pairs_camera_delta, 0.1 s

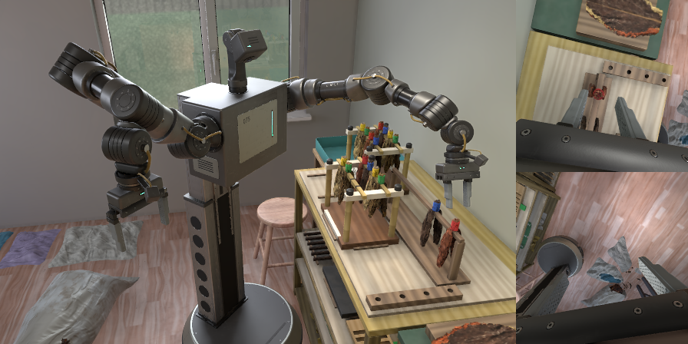R -253 132 912, 3 89 46, -61 38 -70, 110. L 589 92 1215, 7 99 11, -99 8 -10, 44. Camera 931, -3 -89 -46

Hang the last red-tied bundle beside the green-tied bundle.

R: position x=-1 y=-1 z=+1 | L: position x=+4 y=+14 z=+2 rotation rx=-0.6 ry=+0.1 rz=-0.4
